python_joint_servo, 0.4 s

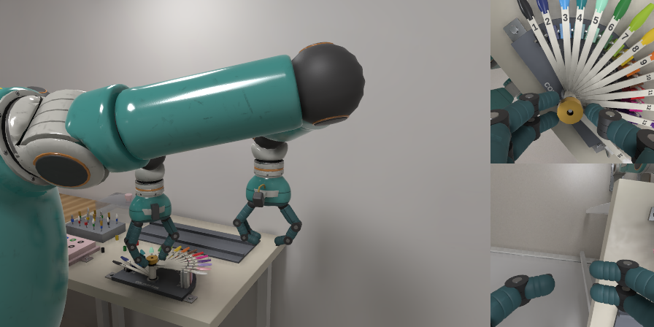R joints 47 104 -53 119 97 -72 -60, 325 -438 127, -2 -1 -100, -1 100 -1, 30, tips 0 -24 130, 12 23 131, -12 23 130. L joints 102 1 -88 80 -89 75 53, 310 -183 70, 1 1 -100, 70 -72 0, 25, tips 0 22 145, 12 -21 146, -12 -21 147. Torso joints 483. Base. Camera -401 -586 474, 94 25 -23, 26 -96 1
right.servo_j([0.818, 1.823, -0.918, 2.075, 1.690, -1.252, -1.052])
right.gripper.move(0.030)
right.move_thumb(0.000, -0.024, 0.130)
right.move_index(0.012, 0.023, 0.131)
right.move_middle(-0.012, 0.023, 0.130)
left.servo_j([1.785, 0.014, -1.544, 1.392, -1.548, 1.304, 0.927])
left.gripper.move(0.025)
left.move_thumb(0.000, 0.022, 0.145)
left.move_index(0.012, -0.021, 0.146)
left.move_middle(-0.012, -0.021, 0.147)
torso.move(0.483)
base.move(0.000, 0.000, 0.000)

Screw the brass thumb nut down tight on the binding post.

right.move_middle(-0.012, 0.024, 0.131)
left.servo_j([1.787, 0.019, -1.549, 1.393, -1.538, 1.298, 1.817])
left.move_index(0.012, -0.020, 0.146)
